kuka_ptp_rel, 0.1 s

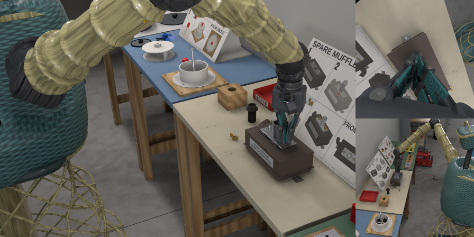R joints 145 45 12 111 -61 -51 -15, 667 -424 117, 0 0 -100, -70 71 0, 3. Torso joints 662. Base. Camera 44 -1318 812, 28 82 -50, 93 -37 -7

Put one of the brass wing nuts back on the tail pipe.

PTP_REL {A1 0.45, A2 -2.46, A3 -2.06, A4 0.13, A5 2.40, A6 2.10, A7 10.80}
GRIP(0.0)
